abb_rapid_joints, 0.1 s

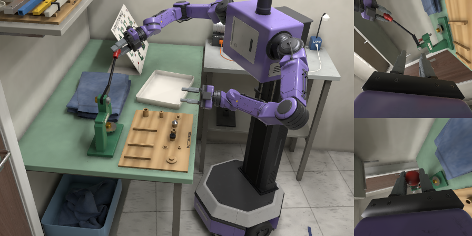R joints 56 67 122 117 16 53 119, 634 -254 291, 90 16 -40, -35 -27 -90, 34. L joints 61 57 69 135 -77 71 -39, 435 57 198, 86 -50 3, 35 55 -76, 36. Torso joints 796. Base. Camera 1031 1259 1027, -35 -74 -58, -91 41 3
T_ROB_R: MoveAbsJ [55.6,67.2,122.2,116.8,15.8,52.8,118.8], vmax, fine, tool0;
T_ROB_R: g_MoveTo 34.3;
T_ROB_L: MoveAbsJ [61.5,56.6,68.9,134.5,-76.9,71.2,-39.0], vmax, fine, tool0;
T_ROB_L: g_MoveTo 36.1;
Set_torso [795.9];
Set_base [0.0,0.0,0.0];

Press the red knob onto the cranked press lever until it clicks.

T_ROB_R: MoveAbsJ [55.6,65.6,121.7,116.2,14.0,53.9,119.3], vmax, fine, tool0;
T_ROB_R: g_MoveTo 24.6;
